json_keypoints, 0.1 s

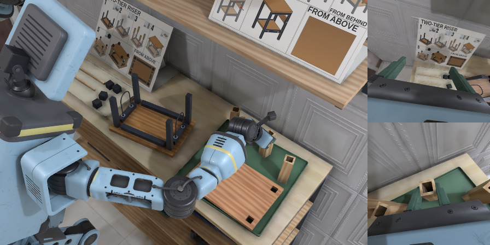R 707 -552 109, 71 -14 -69, -19 -98 0, 33. L 489 341 351, 76 0 -65, -1 -100 -1, 110. Base. Camera -161 -914 1158, 50 45 -74, 67 -74 1
{"right": {"points": [621.0, -535.1, 191.3, 711.6, -525.3, 108.8, 701.6, -577.7, 108.8]}, "left": {"points": [397.2, 340.6, 428.5, 488.4, 276.0, 350.2, 489.1, 406.0, 351.6]}, "base": [0.0, 0.0, 0.000]}

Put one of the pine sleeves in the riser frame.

{"right": {"points": [621.1, -535.1, 194.3, 708.6, -541.7, 111.8, 704.8, -561.3, 111.8]}, "left": {"points": [397.2, 340.7, 428.5, 488.4, 276.1, 350.2, 489.1, 406.1, 351.6]}}
